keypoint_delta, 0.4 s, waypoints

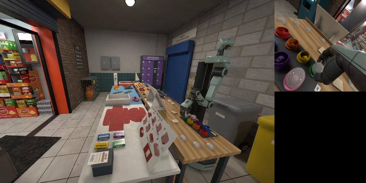R 535 513 887, 0 100 0, -91 0 -42, 41, tips 20 25 149, 31 85 150, 8 85 149, -14 52 67. Base. Camera 565, 1 28 96, 100 -2 0

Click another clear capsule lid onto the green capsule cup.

R500489500487499494514499507t505537489i497482495m500483494r500500500 B500500500
